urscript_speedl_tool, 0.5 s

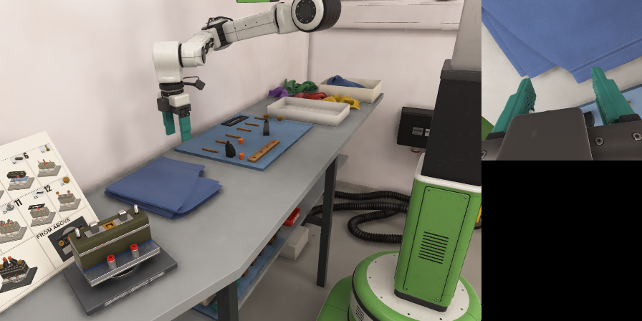R -198 367 987, 2 100 0, -69 1 72, 70. Base. Camera 1397, -1 42 91, 100 3 0

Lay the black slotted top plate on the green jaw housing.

speedl(in_tool([-0.205, 0.119, 0.024, 0.00, 0.02, -0.08]), a=5)
rq_move(64)
set_base([0.000, 0.000, 0.000])
